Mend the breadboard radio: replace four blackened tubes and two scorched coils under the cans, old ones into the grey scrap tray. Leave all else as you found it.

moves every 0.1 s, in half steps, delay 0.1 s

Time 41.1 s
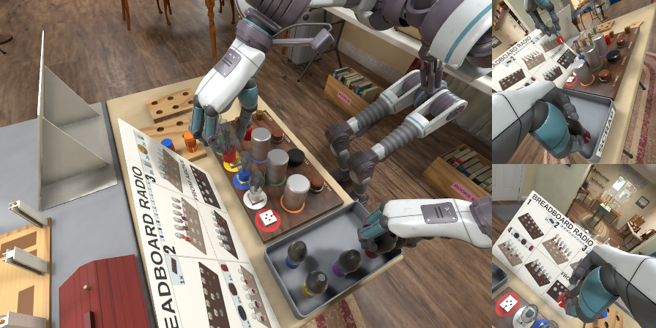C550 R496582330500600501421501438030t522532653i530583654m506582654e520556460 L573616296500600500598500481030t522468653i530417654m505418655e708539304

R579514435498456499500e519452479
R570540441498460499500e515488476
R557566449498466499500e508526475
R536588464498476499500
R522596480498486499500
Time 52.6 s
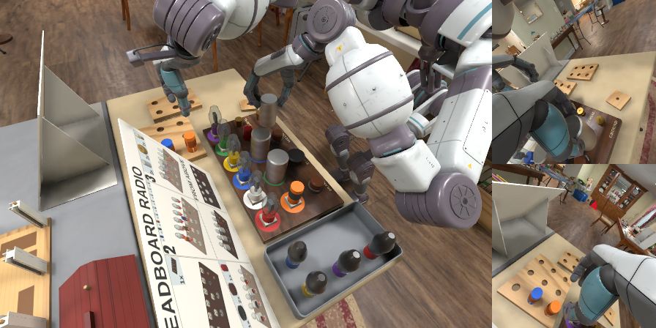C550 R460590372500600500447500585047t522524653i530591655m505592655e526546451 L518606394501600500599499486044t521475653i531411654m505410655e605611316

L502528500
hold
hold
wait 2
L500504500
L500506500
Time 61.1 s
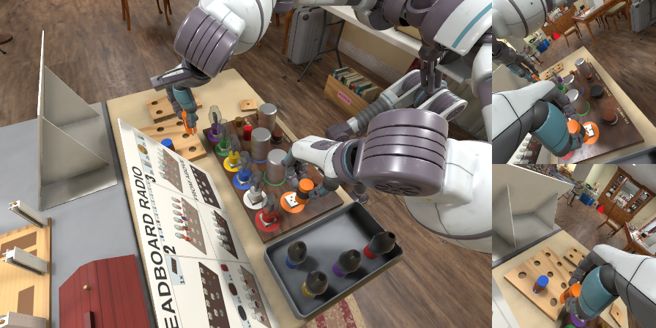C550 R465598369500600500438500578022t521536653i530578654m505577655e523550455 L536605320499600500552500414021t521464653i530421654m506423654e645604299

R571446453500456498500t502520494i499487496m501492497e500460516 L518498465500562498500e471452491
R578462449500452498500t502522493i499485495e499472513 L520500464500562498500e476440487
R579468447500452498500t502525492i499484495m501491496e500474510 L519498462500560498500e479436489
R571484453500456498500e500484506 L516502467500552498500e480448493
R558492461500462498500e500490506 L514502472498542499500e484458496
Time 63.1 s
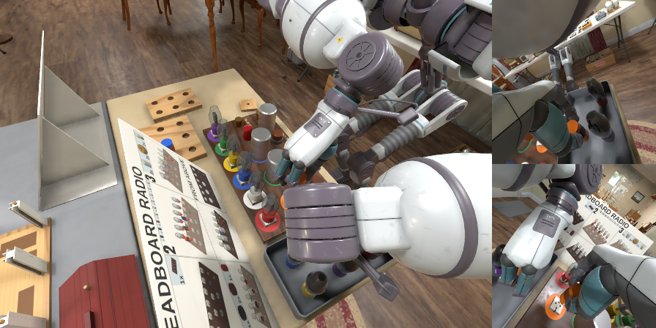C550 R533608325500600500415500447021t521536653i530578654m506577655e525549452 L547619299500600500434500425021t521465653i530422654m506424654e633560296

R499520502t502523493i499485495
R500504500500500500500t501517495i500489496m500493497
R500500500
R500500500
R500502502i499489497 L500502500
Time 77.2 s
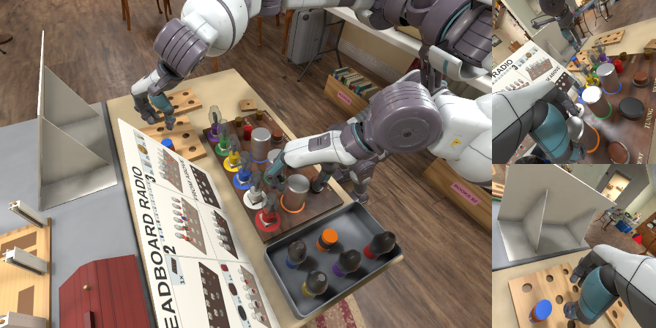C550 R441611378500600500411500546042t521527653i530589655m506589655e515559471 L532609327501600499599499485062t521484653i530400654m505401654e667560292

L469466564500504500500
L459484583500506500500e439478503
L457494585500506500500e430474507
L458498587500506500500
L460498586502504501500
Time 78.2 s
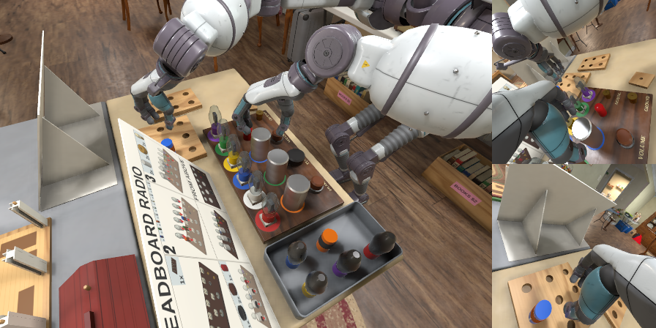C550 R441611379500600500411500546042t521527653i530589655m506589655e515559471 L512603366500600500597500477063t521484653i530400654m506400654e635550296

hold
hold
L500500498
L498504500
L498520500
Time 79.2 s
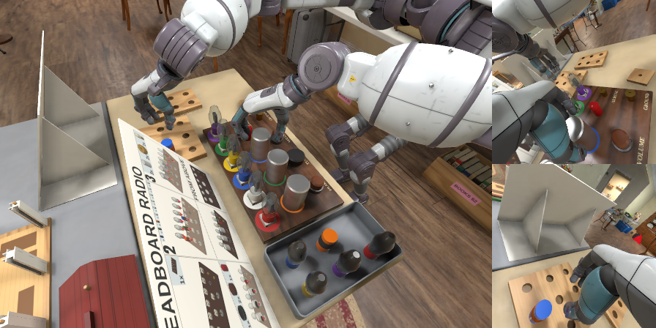C550 R441612378500600500411500546042t521527653i530589655m506589655e515559471 L512611367500600500597500477063t521484653i530400654m506400654e632554297

L500500500500502500500
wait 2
Lt500497500i500501500m500501500
L500502500t500494500i500505500m500505500
hold
Lt500496500i500505500m500505500
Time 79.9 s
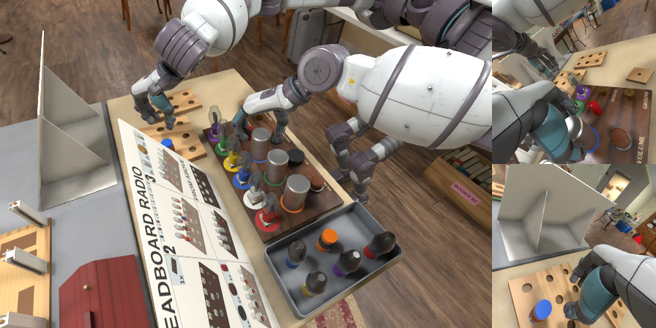C550 R441611379500600500411500546042t521527653i530589655m506589655e515559471 L511612367500600500597500476059t521482653i530402654m506402654e632554296

Lt500496500i500504500m500505500
Li500504500
Lt500502500i500504500m500504500
Lt500502500i500504500m500504500
Lt500499500i500499500m499500500
L500496500t501489499i500505499m500502499
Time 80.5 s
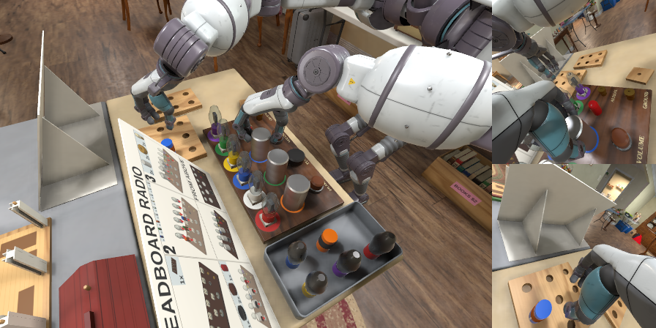C550 R441611379500600500411500546042t521527653i530589655m506589655e515559471 L511612367500600500597500476049t521479653i530409654m506409654e632554297

Re500498500 L500472500t502478496i500510498m500504498e500484502
L500444500t502474495i500515497m501508498e501472504
L500418500i500515497m500509498e503468503
L501406504t501476495i499517497m500510498e498464507
L504414526
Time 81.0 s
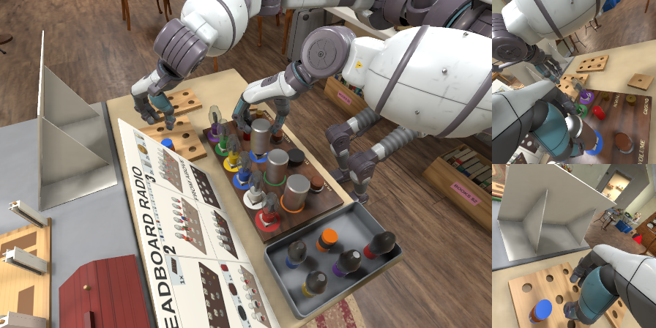C550 R441612379500600500411500546042t521527653i530589655m506589655e515558471 L511601367499600500597501476045t522475653i530410654m506409654e633549297

L511438551
L517466576
L521496592e465478515
L520530590e461488516
L519558574e462504514
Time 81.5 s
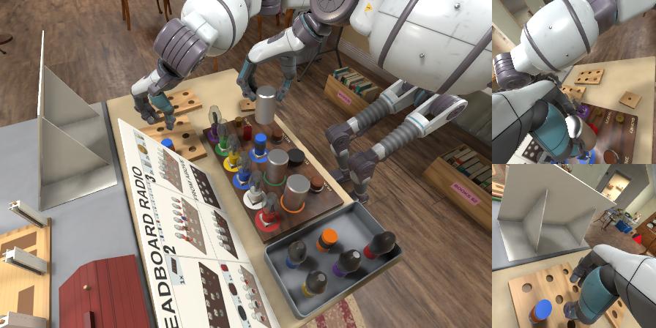C550 R441611379500600500411500546042t521527653i530589655m506589655e515558471 L515587383499600500597500476044t521475653i530410654m505410654e627542300

L514582548e472524505
L506588525502500500500e482530501
L504576509
L503550503
L502526500
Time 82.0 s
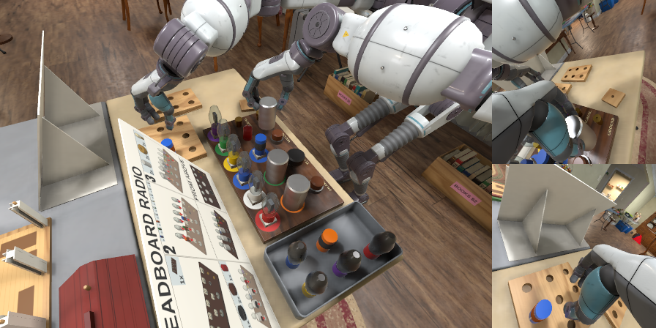C550 R441612378500600500411500546042t521527653i530589655m506589655e515558471 L518607395500600500597500476044t521475653i530410654m505410654e620547302

L500508500
hold
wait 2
L500502500
L500506500
L500508500
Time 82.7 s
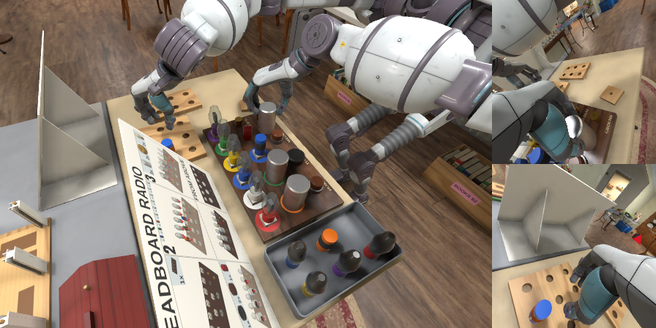C550 R441611379500600500411500546042t521527653i530589655m506589655e515558471 L518611395500600500597500476044t521475653i530410654m505410654e619549301

L500508500
L500508500
L500508500
L500500500
hold
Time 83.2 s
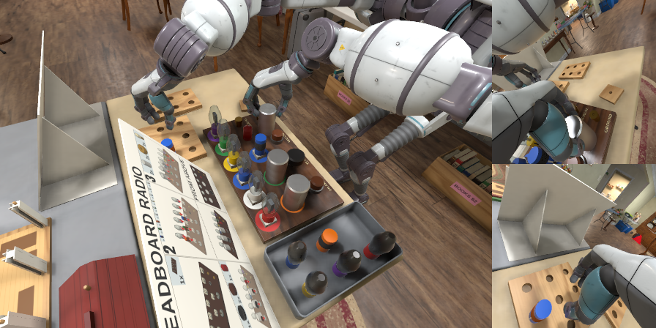C550 R441611379500600500411500546042t521527653i530589655m506589655e515558471 L518612395500600500597500476044t521475653i530411654m505410654e619550301

hold
L500500500
hold
hold
R506500482 L500502500t500487498i500508499m501505499
R512500464 Lt501500500i500501500m500501500
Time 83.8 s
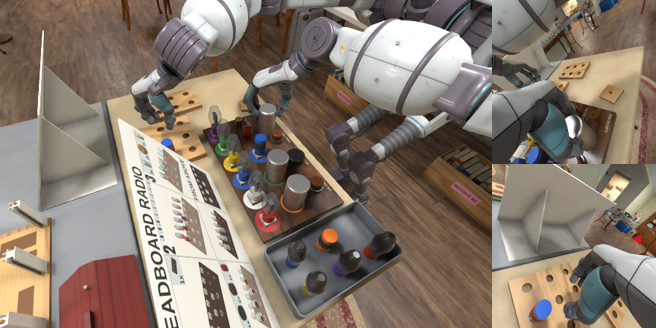C550 R441611379500600500411500546042t521527653i530589655m506589655e515558471 L518612395500600500597500476044t521475653i530411655m505410654e619550301

R518502448 Lt500501500i500499500m500499500
R519502444
R515504453 Lt500499500i500499500m500499500
R511502468 Lt500500499i500499500m500498500
R505502486 Lt500504500i500495500m500494500
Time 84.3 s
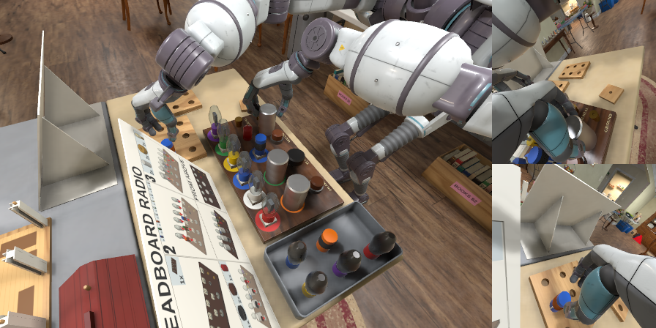C550 R445612366500600500411500546042t521527653i530589655m506589655e520560458 L518612395500600500597500476048t521478653i530409655m505409655e619550301

L500496500t500508500i500490500m500491500
L500472498i500492500m500493500
L495448489t500503500i500496500
L488452453
L481474414e546498484
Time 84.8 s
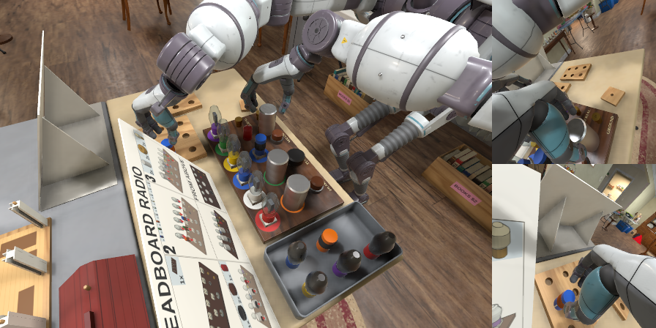C550 R446612365500600500411500546042t521527653i530589655m506589655e521560457 L517606394500600500597500476064t521485653i530400655m505400655e620548301

L476494395e553506481
L477504399e542514485
L483516424e530518488
L488520453
L495514479
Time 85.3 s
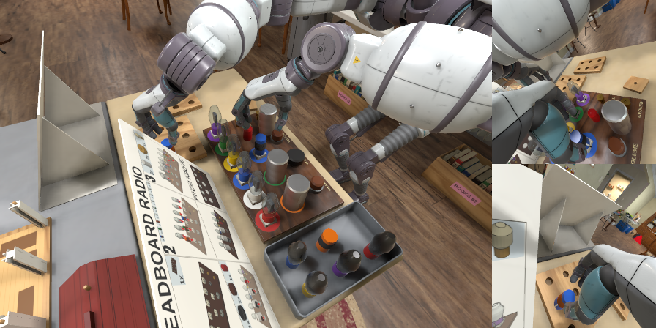C550 R446612364500600500411500546042t521527653i530589655m506589655e521560457 L512605370500600501597500476064t521484653i530400655m505400655e632550297

R500500500
hold
hold
R500520500 L500520502t500497500i500502500m501502500
R500540500e499514502 L500540502t500494500i500505500m501506500
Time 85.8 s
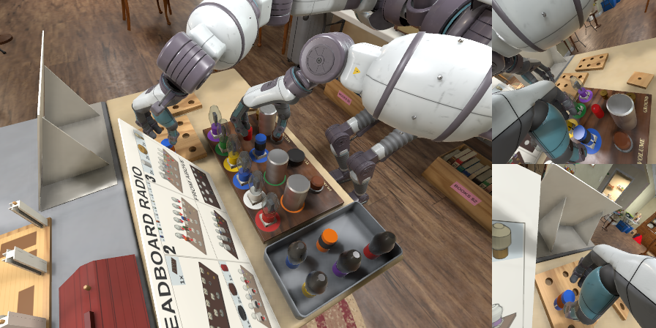C550 R446612364500600500411500546042t521527653i530589655m506589655e521560456 L512607367500600500597500476064t521484653i530400655m505400655e633551297

R500548500 L498546500500498500500t500494500i500509500m500509500
R498536500 L498536500i500505500m500505500
R500520500 L500520502t500496500i500505500m500505500
Li500504500m500504500
L502500500t500497500
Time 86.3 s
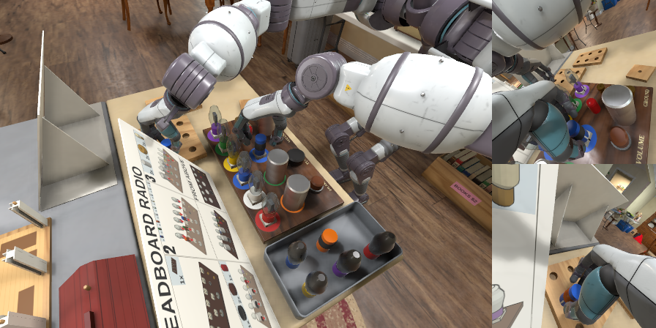C550 R446621364500600500411500546042t521527653i530589655m506589655e521564457 L511616368500600500597500477048t521477653i530408655m506408655e632555296

Lt500496500
Rt500502500i500498500m500498500 Lt500497500i500503500m500501500
Rt500505500i500495500m500495500 L500502500t499500500i500502500m500502500
R500502502i500495500m500495500 L500502500t500498500i500505500m500505500
Rt500504500i500495500m500495500 Lt500496500i500506500m500505500
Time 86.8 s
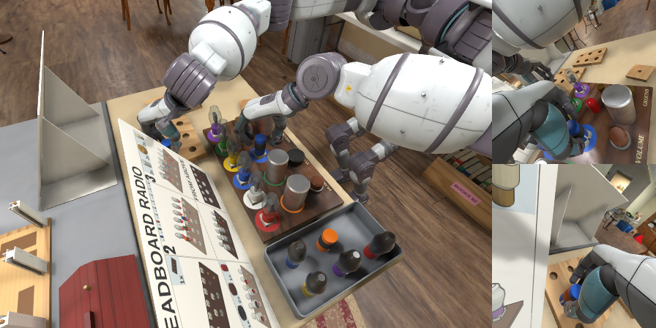C550 R446621364500600500411500546036t521530653i530586655m506586655e521564457 L512616367500600500597500477041t521474653i530413655m506412655e632555296

Rt500503500i500495500m500495500 Li500506500m500505500
Rt500503500i500495500m500495500 Lt500496500i500506500m500505500
Rt500503500i500495500m500495500 Lt500496500i500506500m500505500
Rt500501500i500497500m500495500 Lt500496500i500506500m500505500
Rt500499500i499500500m500495500 Lt500495500i500501500m500505500
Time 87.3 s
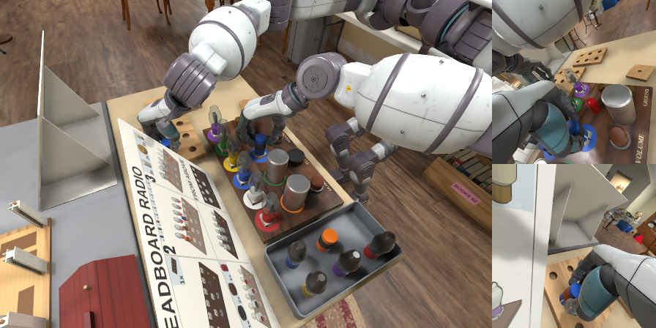C550 R446621365500600500411500546026t521533653i530580655m506579655e521564457 L511616367500600500597500477027t522468653i530421655m506420655e632555296

Rm500498500 Lt500499500m500505500
R500496498t501510498i500492498m500498499 L502496500t500496499i500506498m500502499
R500474498t502519495i500487496m500496497 L500474500t501487497i500513497m500504498e502484500
R502446500t501518496i500489497m500496498 L502448500t501481495i500515496m500505497e505472503
R507416502500496500500t502518495i499488496m500495498 L507422494t502479495
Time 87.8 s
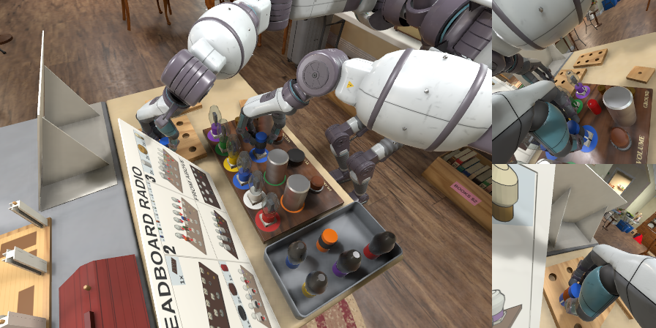C550 R446618364500600500411500546023t521534653i530578655m506577654e521563457 L511612367500600500597500477023t521467653i530424655m506424654e632554296

R515402502500490500500t502518495 L513410486t502479494i499513495
R531402500500480500500t502519495i500487496e488442536 L529416466500498500500t503477494i499515495m501507498
R545412499500470500500t502520495i500486496m500494498e483444556 L545434448500496500500t503475493i499517494m501508497
R564426500500456500500t503521494i500485495m500494497e475456574 L558460436500494498500t504474492i499519494m501509497
R581444500500446498500t503524493i499483494m500493497e473470583 L567480430500494498500
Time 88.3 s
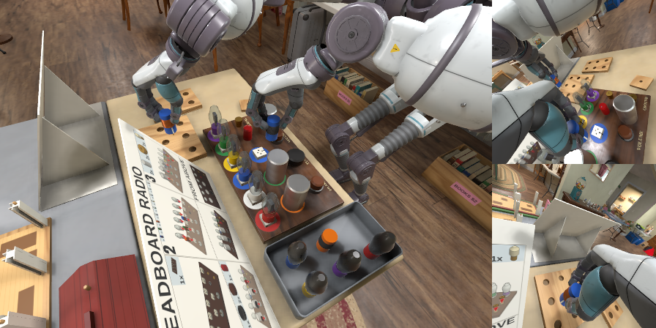C550 R454593365499600500404499528022t521535653i530578655m506577654e519550465 L519592359499600500598501479021t521466653i530424655m506423654e642549295

R585460503500442498500m501492497e475482582 L568494425500494500500
R589476502499440496500m501493497e479494580 L568502425500494500500
R589490500501440496500e483504570 L568508425500494498500
R589496500499440496500e485508564 L565508424500494498500
R589504500499440496500e486516561 L566514426500494498500
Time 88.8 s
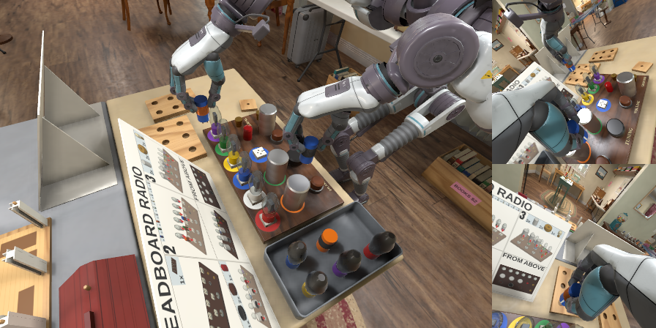C550 R478585365499600500404499474021t521535653i530578655m506576654e512545486 L539591338499600500599501485021t521466653i530424655m506424655e667555293

R589508502499440496500e488522552 L566520428500494498500e584530508
R589518500500440498500e490526544 L564526428500494498500
R587528501500440498500 L562532429500494498500
R582550500501444496500 L558550436500494498500
R574568500501450496500 L551560442500494500500
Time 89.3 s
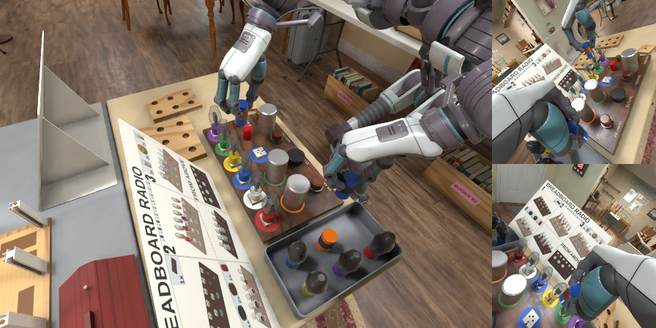C550 R502590366498600500433499426021t521535653i530578655m506576654e509551500 L557599319499600500600500491021t521466653i530424655m506424655e691563295

R555584498499462496500e493556522 L538574455
R533590502499476496500e496554516 L526582471500498498500
R517578502500488498500e498546507 L513568486
R506554499500496498500e499532504 L503548497
R500528500t504525492i499483494e500516500 L502524500
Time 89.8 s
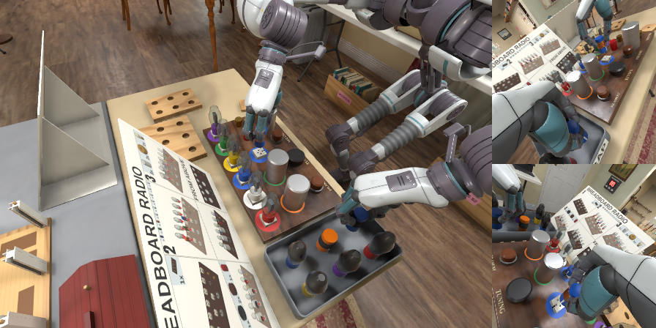C550 R513610366499600500453500412021t521535653i530578655m506576654e508564504 L564617310500600500600500493021t521466653i530424655m506424655e703569299

hold
hold
L500500502
R500502500 Lt505474492
hold
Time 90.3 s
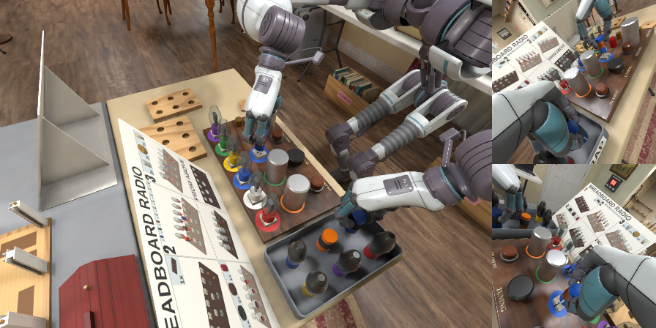C550 R513612366500600500453500412021t521536653i530578655m506576654e508566504 L565619310500600500600500493021t521466653i530424655m506424655e704569299

hold
hold
R500500500
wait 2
R500502502498502499500
R500506502495504497500 L500502500
R499510502495506497500 L500506500
